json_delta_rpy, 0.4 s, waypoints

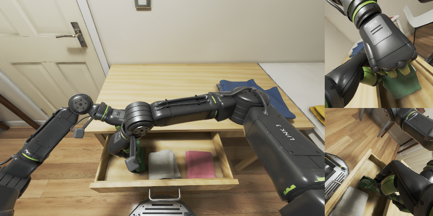R 291 121 869, 5 -20 -98, -3 98 -20, 3, tips 14 29 124, 21 47 125, 7 48 125, -13 47 121, -27 48 109. L 368 107 873, -7 -27 -96, -2 96 -27, 3, tips 16 -33 124, 22 -51 126, 4 -51 127, -13 -47 121, -28 -49 109. Base. Head 0 49. Camera 100 2 1346, 66 0 -75, 0 -100 0

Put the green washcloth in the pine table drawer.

{"right": {"position": {"x": -0.1, "y": 113.2, "z": -110.5}, "rotation": {"roll": 8.5, "pitch": -0.9, "yaw": -0.3}, "grip": 0.00, "thumb": {"thumb_x": 4.5, "thumb_y": 36.3, "thumb_z": -15.4}, "index": {"index_x": -3.3, "index_y": -18.7, "index_z": -9.6}, "middle": {"middle_x": -1.8, "middle_y": -9.9, "middle_z": -5.8}, "ring": {"ring_x": 0.0, "ring_y": -0.2, "ring_z": -0.1}, "little": {"little_x": 0.1, "little_y": 0.0, "little_z": 0.0}}, "left": {"position": {"x": 0.9, "y": 111.5, "z": -113.5}, "rotation": {"roll": 8.1, "pitch": -0.1, "yaw": 0.1}, "grip": 0.00, "thumb": {"thumb_x": 3.6, "thumb_y": -37.2, "thumb_z": -18.1}, "index": {"index_x": -4.0, "index_y": 24.0, "index_z": -12.0}, "middle": {"middle_x": 1.9, "middle_y": 13.4, "middle_z": -7.6}, "ring": {"ring_x": 0.0, "ring_y": -0.1, "ring_z": 0.0}, "little": {"little_x": 0.0, "little_y": -0.8, "little_z": -0.1}}, "base": {"forward": 0.0, "left": -0.1, "turn_left": 0.0}, "head": {"pan": -0.1, "tilt": 0.0}}
